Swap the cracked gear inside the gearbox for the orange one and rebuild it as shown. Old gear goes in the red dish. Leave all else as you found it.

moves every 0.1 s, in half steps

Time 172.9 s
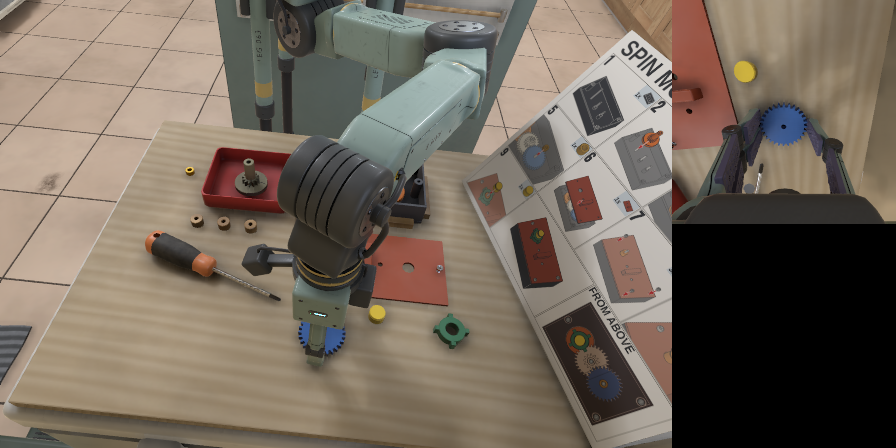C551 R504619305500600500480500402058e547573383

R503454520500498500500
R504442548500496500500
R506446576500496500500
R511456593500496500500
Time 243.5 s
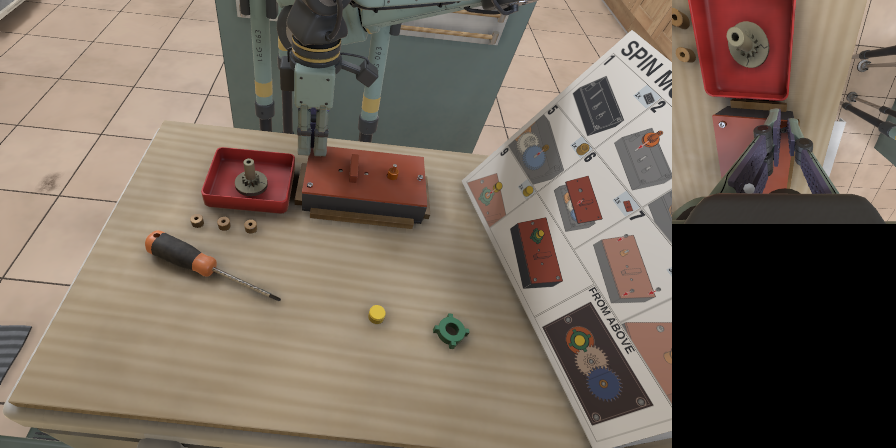C551 R499609380500600500501500600008e574560428

hold
R500500502500530500500
R501500504500578500500e508550469
R503500506500610500500e509560464
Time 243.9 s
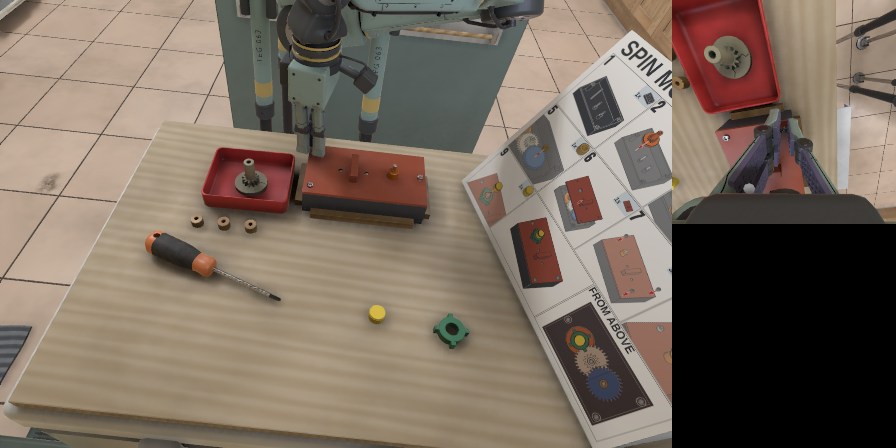C551 R499609380500600500536500593008e575564425

R503500504500622500500e506536481
R504500503500624500500e504514497
R504500503500624500500e503504504
R506500501500624500500e504510501
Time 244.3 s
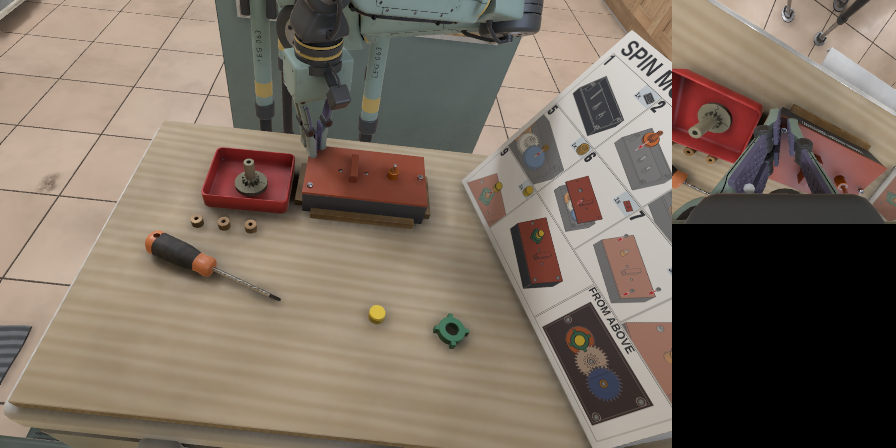C551 R500609381500600500595500530008e576569423

R506500501500622500500e504512499
R506500499500624500500e504506503
R506500497500622500500e503498508
R506500497500622500500e501494508
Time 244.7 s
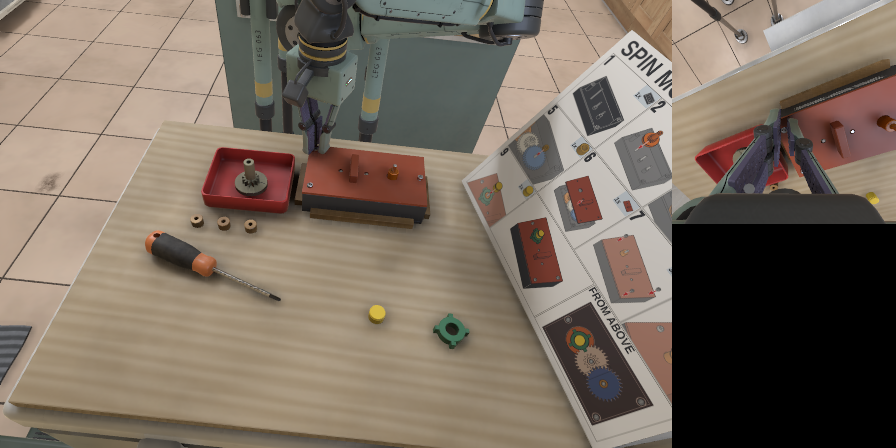C551 R501609381500600500583500444008e577571424

R503500496500624500500e501492508
R503500494500624500500e499490506
R501500494500622500500e498494502
R499500494500624500500e498496498
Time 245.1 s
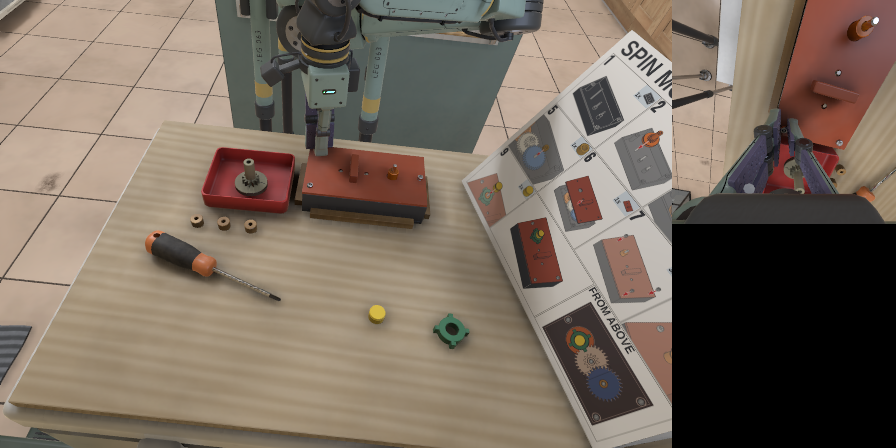C551 R502609380500600500507500400008e577569425

R499500494500622500500e499502494
R497498494500620500500e497498494
R495498495500622500500e497494496
R496498497500622500500e496490499
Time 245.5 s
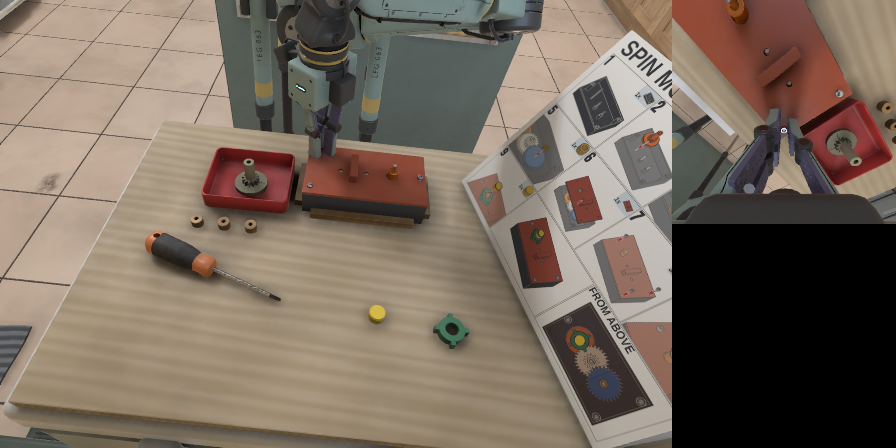C551 R501609378500600500434500425008e576569424

R494498497500620500500e498490500
R494498499500624500500e497500492
R494498499502622500500e497500490
R494498501502624500500e499500494
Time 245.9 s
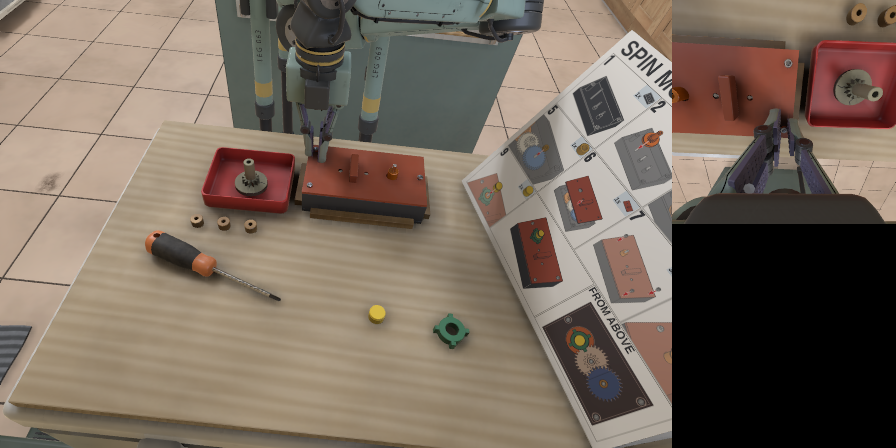C551 R500609378500600500401500515008e576568423

R494500503500624500510e498512488
R496500503500592500506
R498498500500544500500
hold
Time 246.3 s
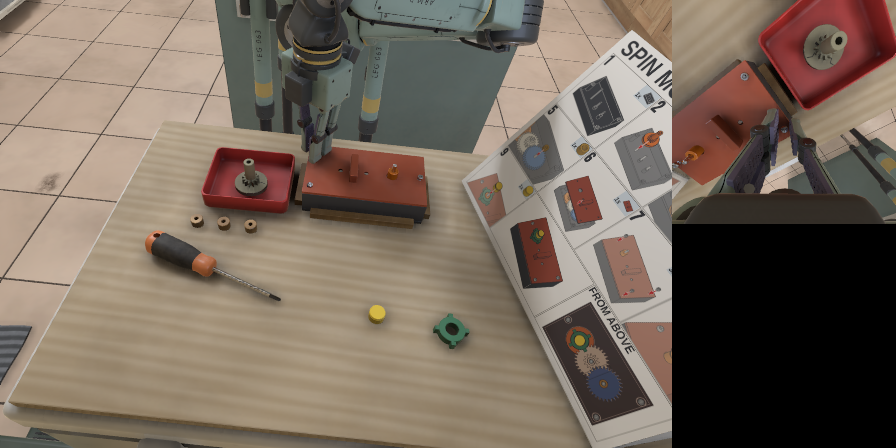C551 R499608378500600500423500563014e576572420

hold
R502502500500468500500
R504502497500420500500e496452533
R506500499500386500500
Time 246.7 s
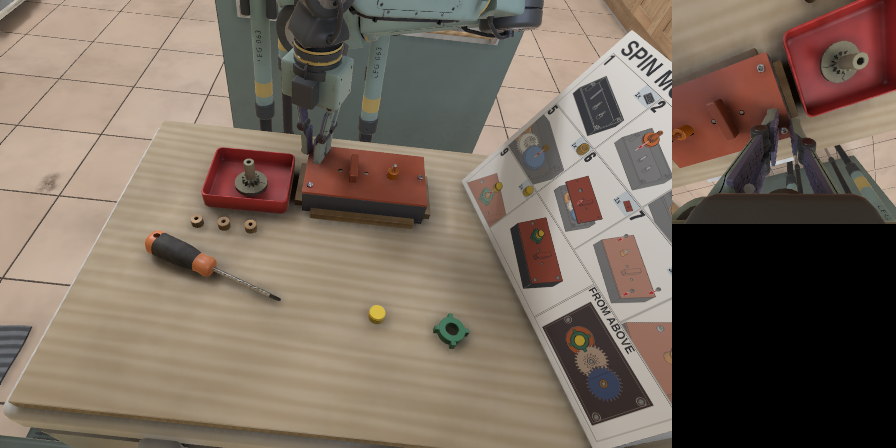C551 R500609378501600500405501530014e575567423

R506498501500380500500
R506500501500378500500e494464531
R506500501500376502500e500492514
R506500501500378502500e507510505
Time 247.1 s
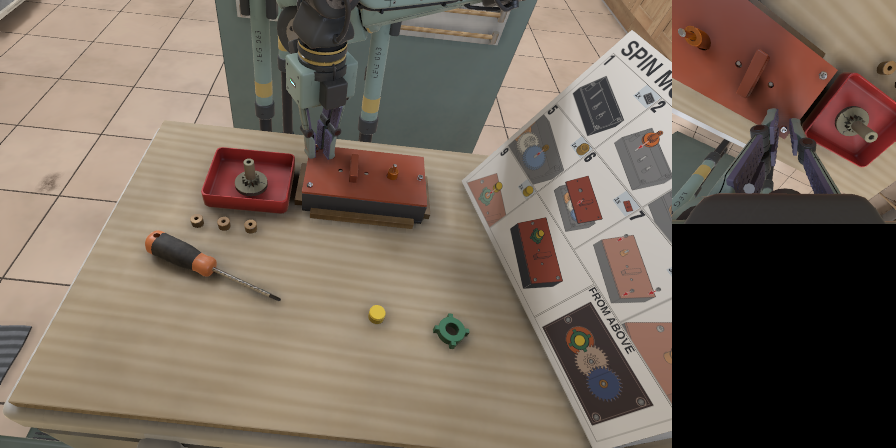C551 R501609378500600500417500444014e574559430

R504500503500378500500e503502506
R503500506500378498500e501498508
R503500506500378498500e501498508
R501500506500380500500e505504505
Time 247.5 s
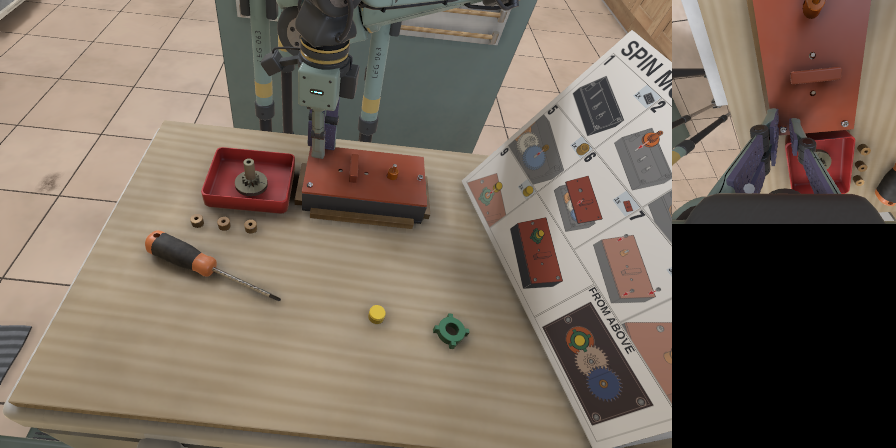C551 R502609379500600500491500400014e574559431

R499500506500378500500e504504501
R499500506500376500500e501498504
R497500504500378500500e499496504
R497500504500378500500e498496502
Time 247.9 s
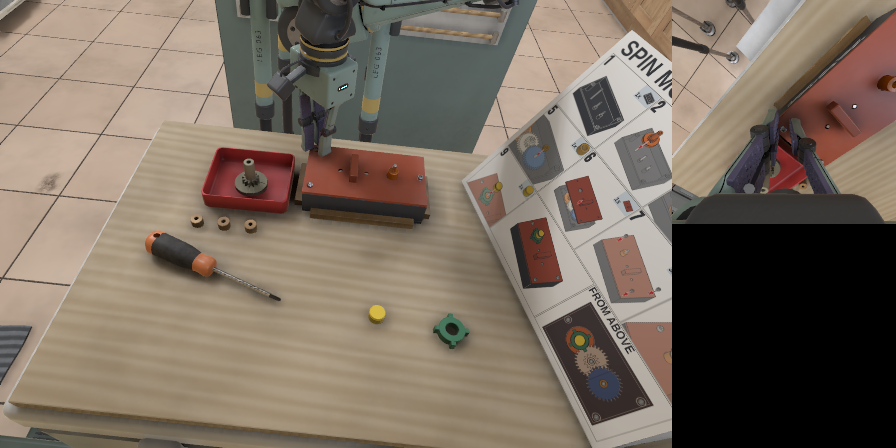C551 R501609380500600500573500431014e575559432

R495500505500382500500e498496500
R494500503500382500500e497498496
R494500501500384500500e499502492
R494500499500382500500e499504490
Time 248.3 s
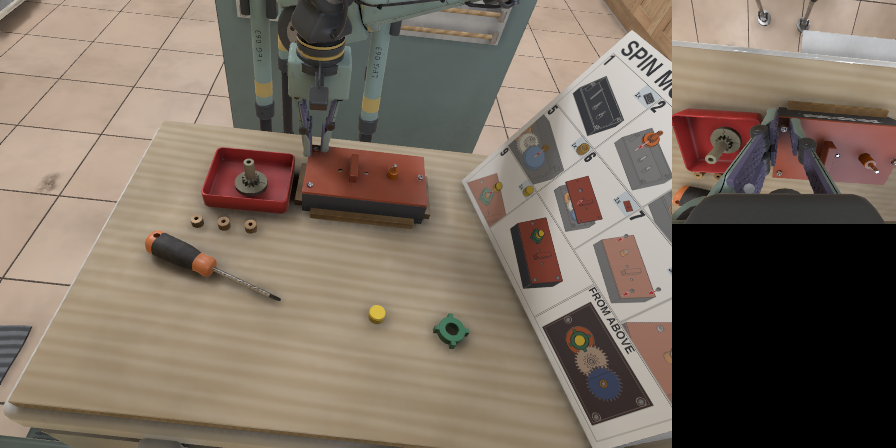C551 R500608381500600500600500510014e574558431

R494500499500380500500e499502492
R494500499500378500500e500508488
R496500497500380500500e497498494
R495500495500376500500e496492497
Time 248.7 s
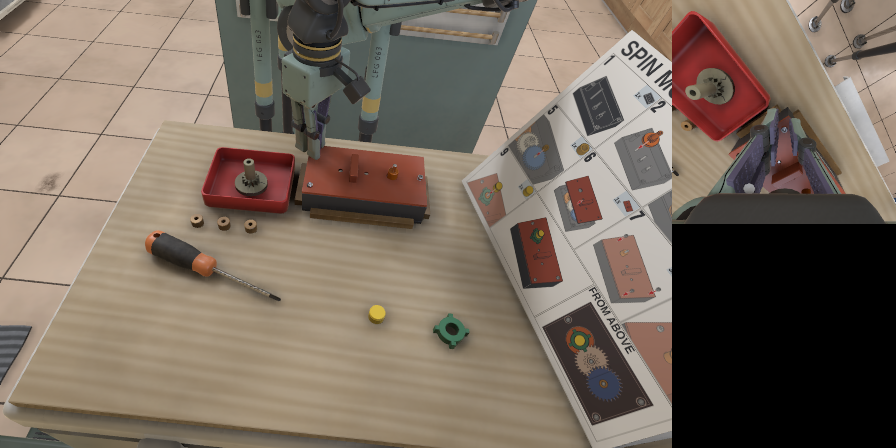C551 R499609380500600500555500583014e574559429

R497500494500376500500e496494497
R499500494500398500500e499502494
R499500496500448500500
hold
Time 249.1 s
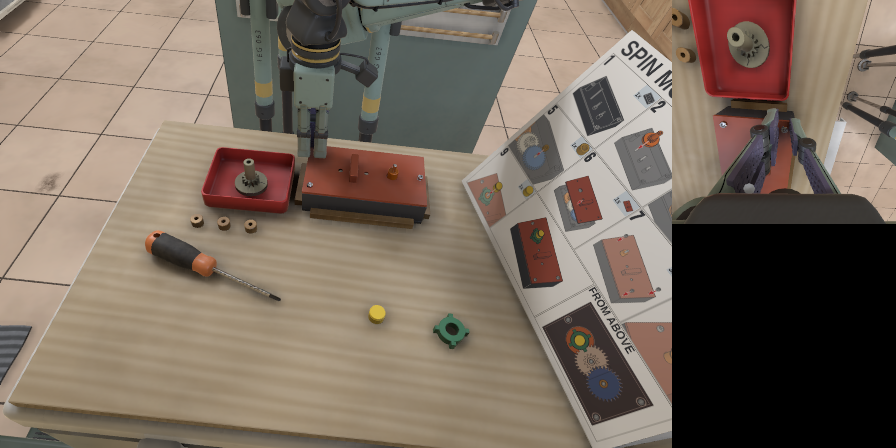C551 R498609379500600500500500600014e574558429

hold
hold
R502500500500500500486
hold
hold
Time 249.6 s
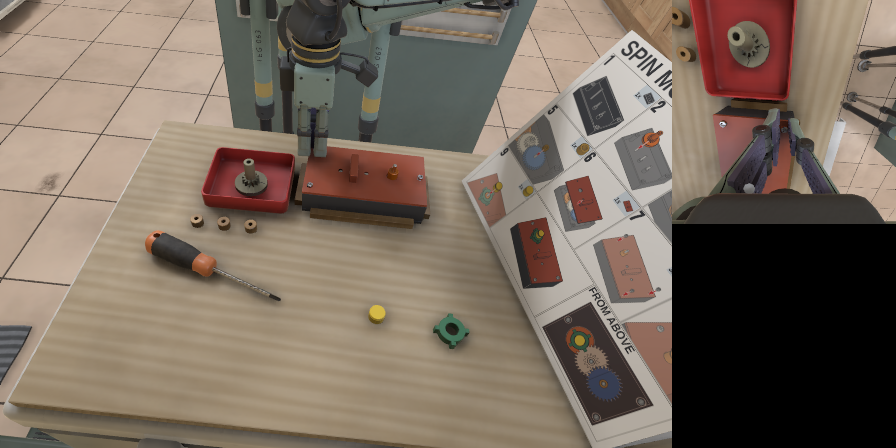C551 R499609379500600500500500600009e574558429

R500500500
hold
hold
R500500502500522500500
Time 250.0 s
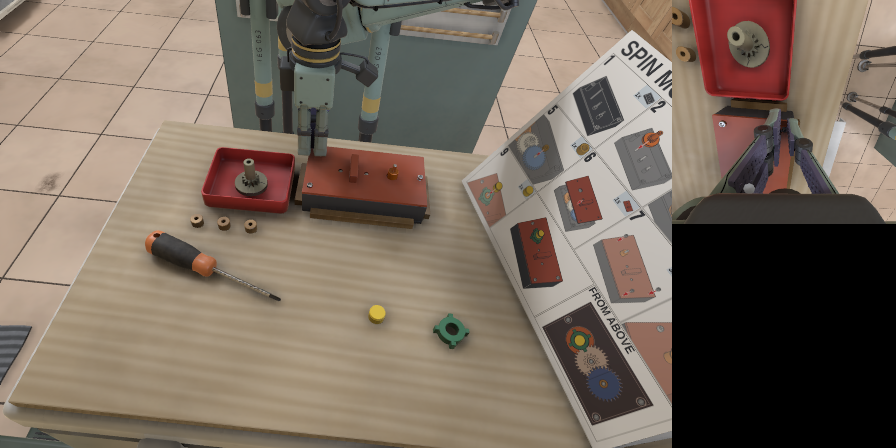C551 R499609379500600500500500600008e574558429

R501500504500570500500e510548472
R503500506500608500500
R503500506502622500500e510550472
R504500503502624500500e504526485
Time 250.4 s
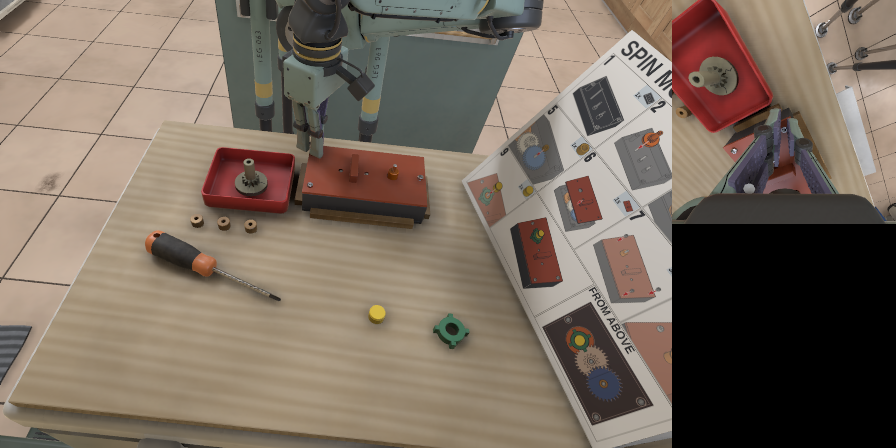C551 R499609380500600500562500578008e576568423

R504500503500622500500e504510499
R506500501500622500500e504508501
R506500501500624500500e503504504
R506500499500622500500e503502506
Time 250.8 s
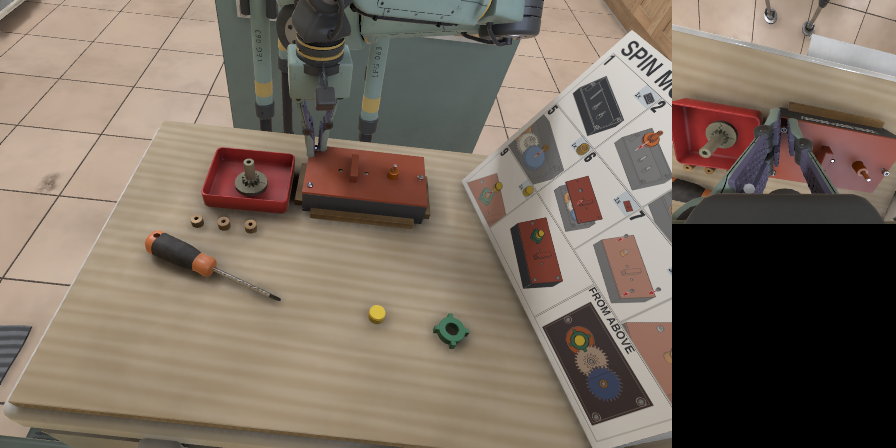C551 R500609381500600500600500501008e577570423

R506500499500622500500e501496508
R506500497500622500500e501494508
R505500495500624500500e501498504
R503500496500624500500e500500502
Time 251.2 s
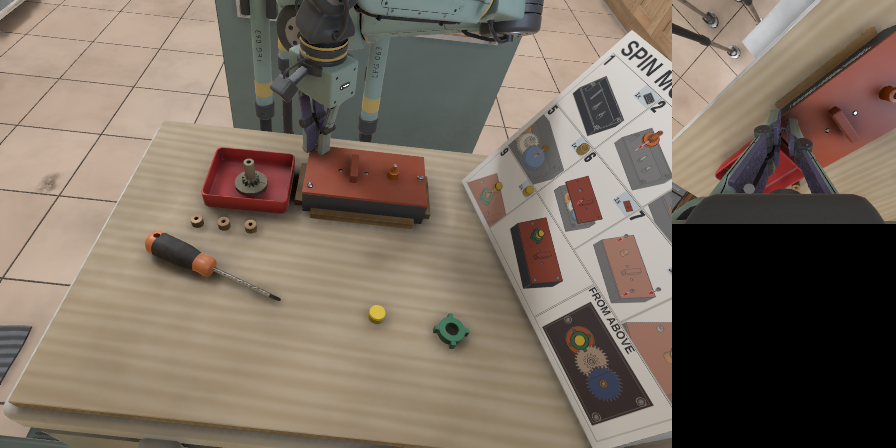C551 R501609380500600500564500423008e577570425

R503500494500626500500e500498502
R501500494500624500500e498492502
R499500494500620500500e498490502
R497498494500624500500e496488501
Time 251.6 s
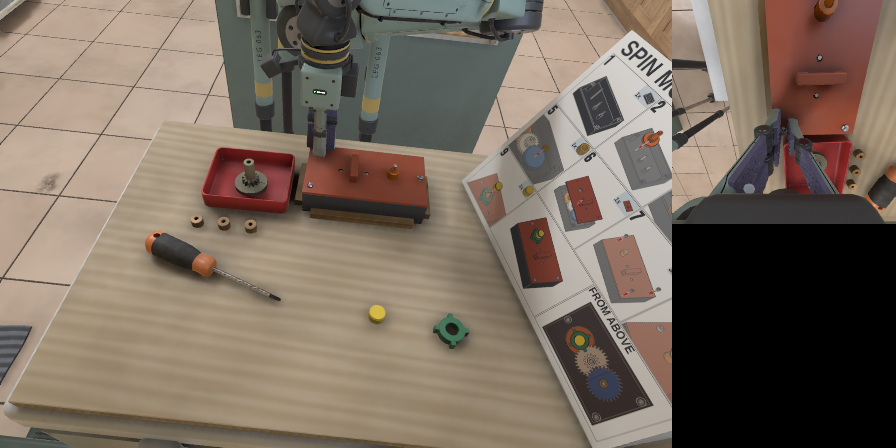C551 R502609379500600500477500403008e577569425

R497498494500620500500e497498494
R495498495500622500500e497502490
R496498497500622500500e497498494
R494500499500624500500e496490499
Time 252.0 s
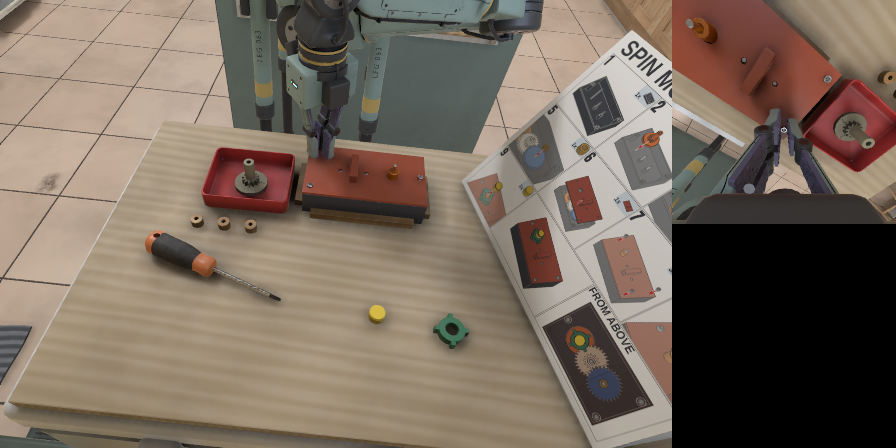C551 R501609378500600500410500457008e576568424

R494498499500622500500e497494496
R494498501500622500500e498512486
R494498503500622500500e498512488
R494498503500602500510e498510488
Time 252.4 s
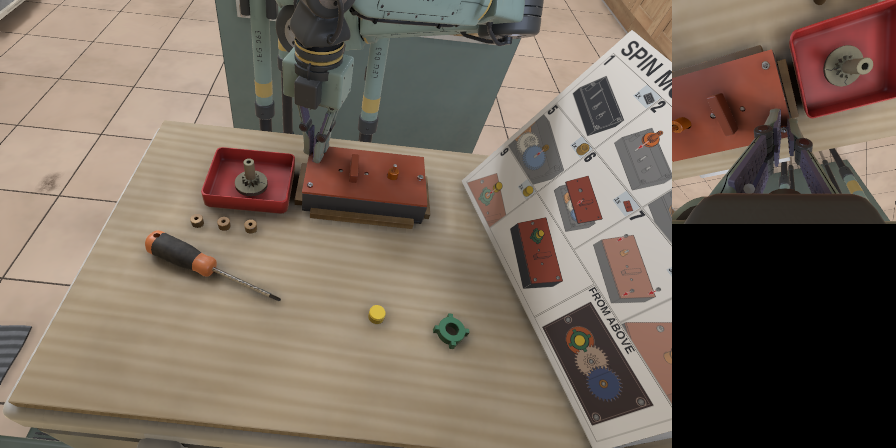C551 R500609378500600500406500533008e576569422

R498498500500552500506
R500500500
hold
R500500500502476500500
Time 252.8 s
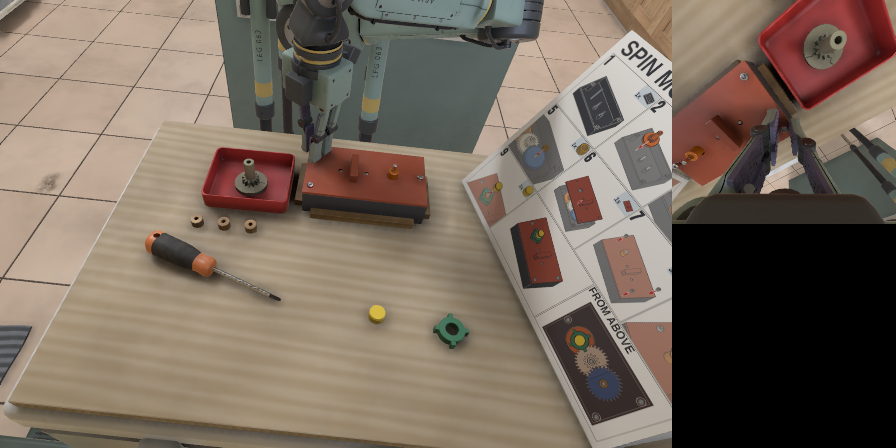C551 R499609378500600500423500563014e576571421

R504500497502430500500e496458527
R506500497500392500500
R506500499500378500500e493448541
R506500501500380500500e496468529
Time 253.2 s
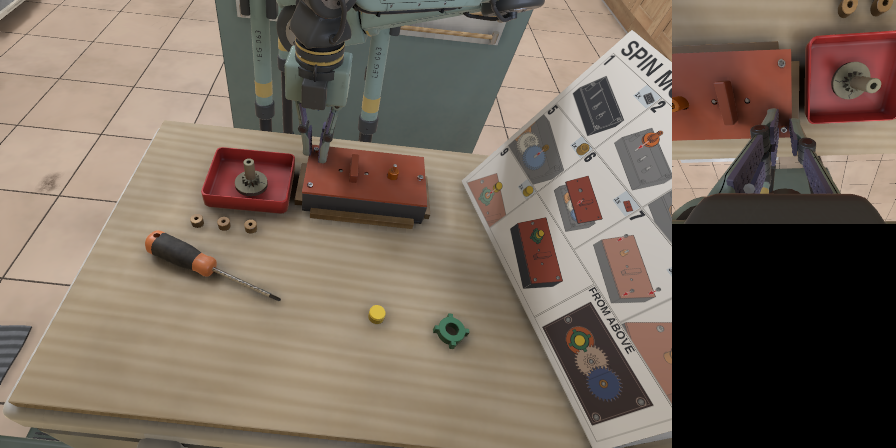C551 R500609378500600500400500502014e574561428

R506500501500378500500e500488516
R506500503500378500500e503502508
R504500503498376500500e503502508
R503500506500378500500e503500508
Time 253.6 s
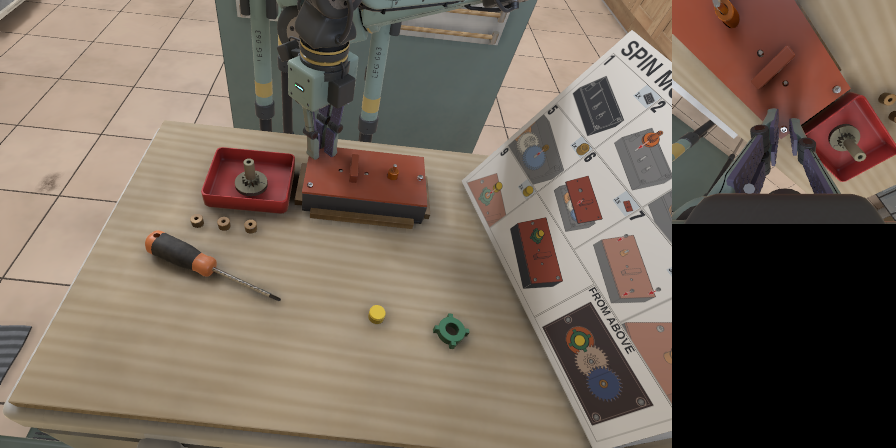C551 R501609378500600500436500423014e575559430

R503500506500378500500e501500506
R503500506500378500500e503504506
R501500506500376500500e501502504
R499500506500376500500e499496504
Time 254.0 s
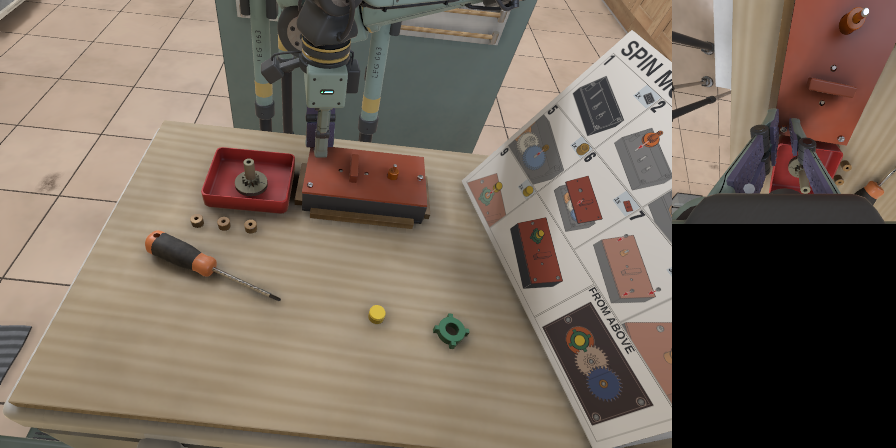C551 R502609380500600500521500402014e575559432

R497500506500378500500e498496502
R495500505500376500500e498498500
R494500503500382500500e498498498
R494500503500384500500e496496497
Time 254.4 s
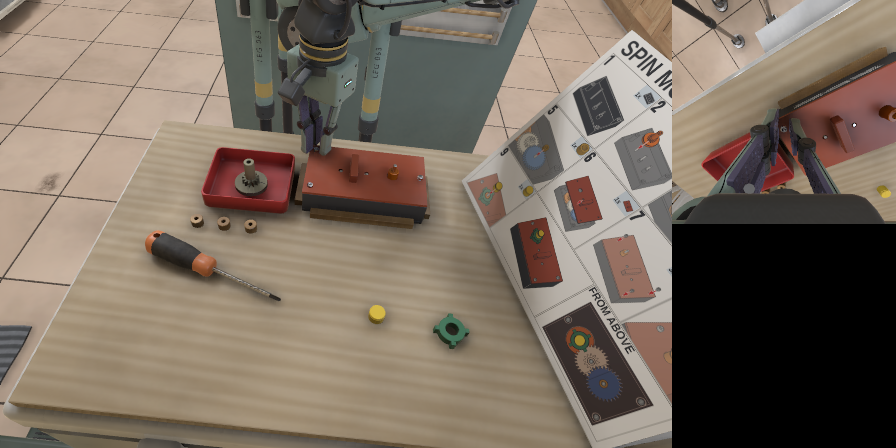C551 R501609381500600500589500454014e575559432

R494500503500384500500e497498494
R494500501500382500500e499504490
R494500499500380500500e500510486
R494500497500378500500e500510486
